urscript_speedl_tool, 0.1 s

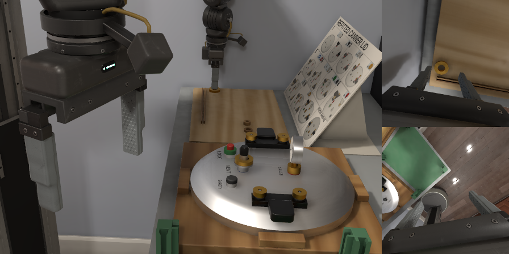R -89 232 393, 0 100 0, -50 0 -86, 110. L 88 519 1444, 0 100 0, -5 0 -100, 65. Base. Camera 567, 1 43 90, 100 -2 0

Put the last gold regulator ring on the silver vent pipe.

speedl(in_tool([0.000, 0.000, 0.000, 0.00, 0.00, 0.00]), a=5) # right
rq_move(0) # right
speedl(in_tool([0.000, 0.001, 0.047, 0.00, 0.00, 0.00]), a=5) # left
rq_move(104) # left
set_base([0.000, 0.000, 0.00])
